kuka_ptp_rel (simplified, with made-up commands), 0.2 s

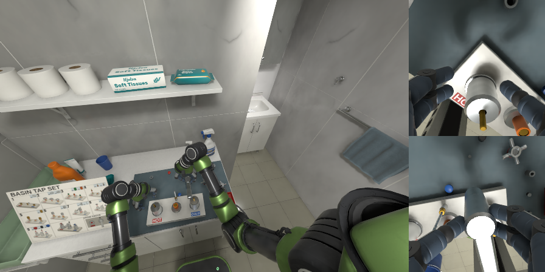R joints -22 16 109 33 -103 133, 499 3 1111, -3 -5 -100, -12 -99 5, 24, tips 0 -19 144, 12 22 146, -12 22 147. L joints 11 -4 118 36 -94 124, 459 227 1032, 0 0 -100, 58 -82 0, 52, tips 0 35 146, 12 -34 147, -12 -34 147. Torso joints 781. Base. Camera 115 -15 1792, 71 -14 -69, -19 -98 0

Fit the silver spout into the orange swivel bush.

R: PTP_REL {A1 -5.63, A2 -1.31, A3 1.18, A4 -2.19, A5 2.26, A6 4.37}
R: GRIP(9.3)
R: SET_thumb({thumb_x 0.0, thumb_y -0.8, thumb_z 1.6})
L: PTP_REL {A1 -0.01, A2 0.03, A3 -0.05, A4 -0.01, A5 0.01, A6 0.00}
L: GRIP(52.5)
